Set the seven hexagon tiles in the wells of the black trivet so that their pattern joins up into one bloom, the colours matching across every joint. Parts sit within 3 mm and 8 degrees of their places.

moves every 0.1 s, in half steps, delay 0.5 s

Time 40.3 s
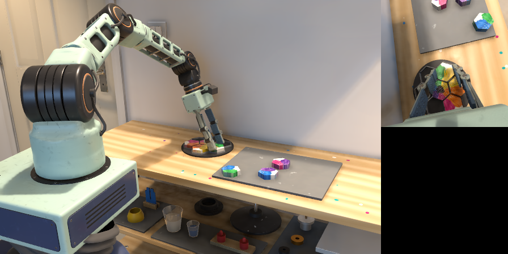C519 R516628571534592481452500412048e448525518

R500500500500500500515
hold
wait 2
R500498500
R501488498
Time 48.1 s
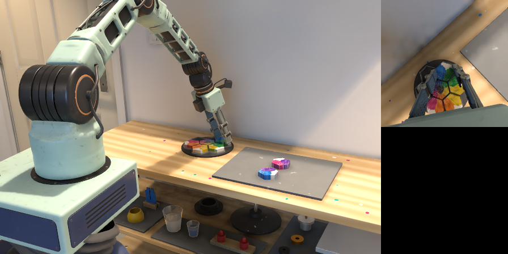C519 R523627581530594518552500414048e464509508

hold
hold
hold
hold
R500500500500500500515
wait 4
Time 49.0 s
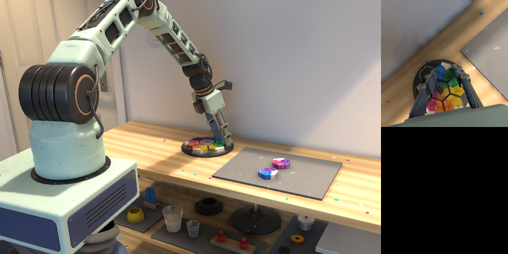C519 R523628581530594518552500414048e464510509

hold
R500496500
R502482496
R504468487500502500500
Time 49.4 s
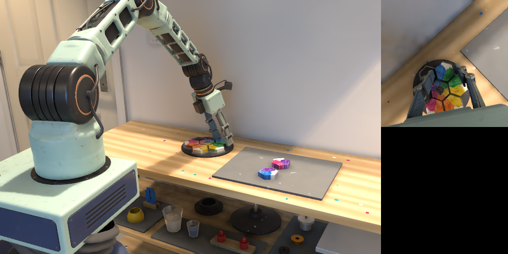C519 R523628581530594518552500414064e464510509

R512456472500508500500
R519452453500514500500
R528456429500518500500
R539462408500522500500
R541474400500524500500
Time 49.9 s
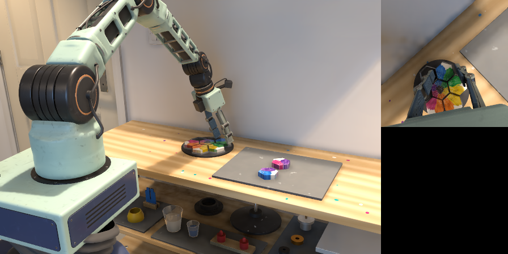C519 R523626581530594518552500414064e464509508

R544482397498524499500
R542492396498524499500
R543498394498524499500
R544504397498522499500
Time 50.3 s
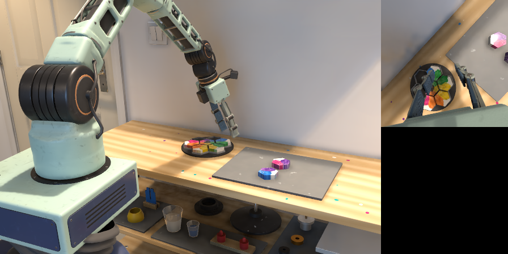C519 R528616568532593515542500409064e463498503

R543508401498524499500
R538512410500524500500
R530516426500522500500
R524520443498520499500
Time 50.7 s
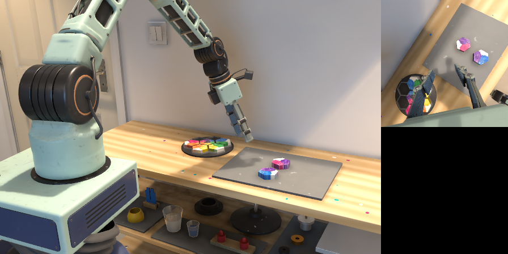C519 R538612545535593509525501403064e464489495

R518522460498516499500
R511522474498510499500
R507520486498506499500
R503512495
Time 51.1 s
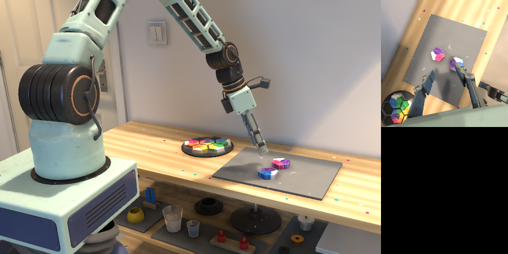C519 R546614524537593504507501400064e468486490

hold
hold
hold
R500516500
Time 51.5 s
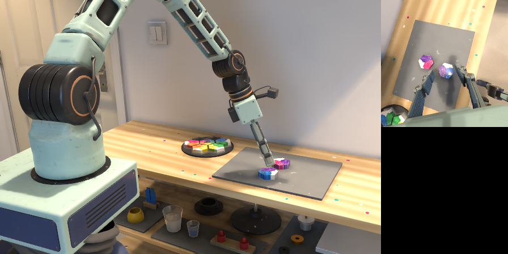C519 R550619516537593499497500400064e470488491

R500532500
R502536501
R502530501
R500516500
hold
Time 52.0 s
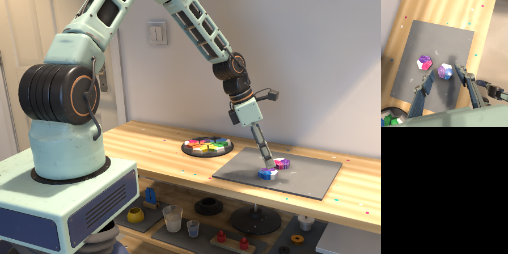C519 R550620516537593498496500400064e471489492

hold
R500500500502498501476
hold
R500500500500500500500
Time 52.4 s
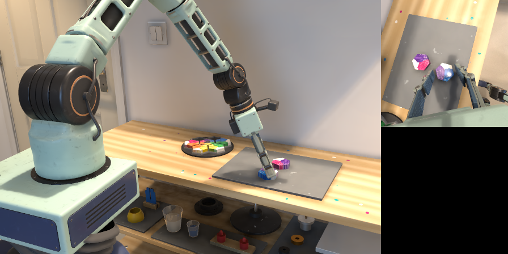C519 R550627516537593498496499400064e473494495

hold
hold
hold
hold
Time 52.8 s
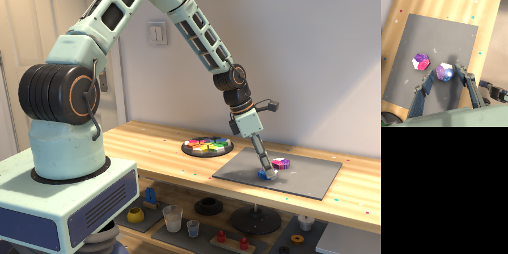C519 R550627516537593499497500400061e473493495

hold
R498488504
R496472509500498500500
R490462520500488500500
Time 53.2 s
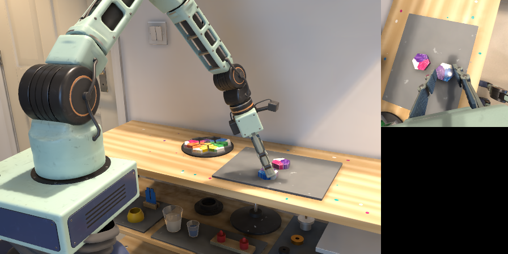C519 R550627516537593499497500400049e473493495

R483460534500474500500
R474460556500462500500
R465462576500456500500
R460470590500452500500
R458480593500450500500
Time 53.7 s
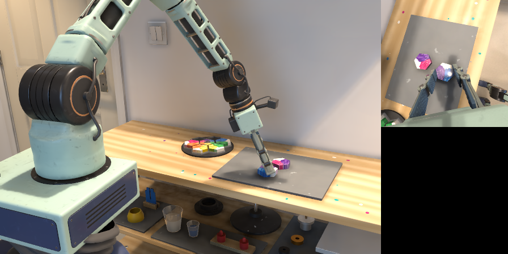C519 R550624517537593499498500400048e472492494

R459486596500450500500
R458492593502452501500
R457498595502450501500
R460500594502450501500
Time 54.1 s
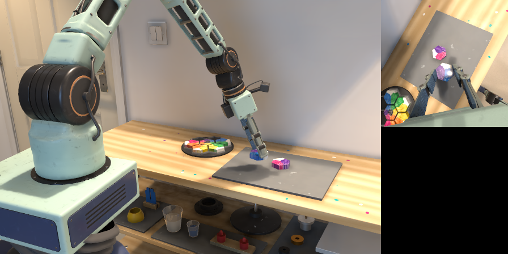C519 R544616529536593509524500403048e470485489

R459504596502450501500
R460508594502452501500
R461514592502450501500
R464518587503450499500
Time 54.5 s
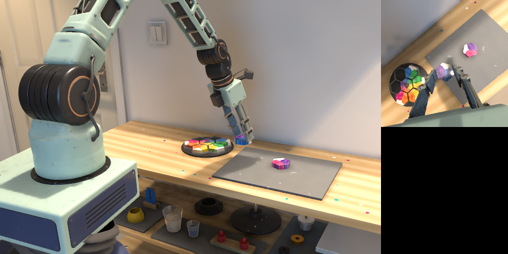C519 R535612550530593521558499419048e472486488

R470520574503452499500
R475520559502452501500
R485522544502456501500
R491522531502464501500
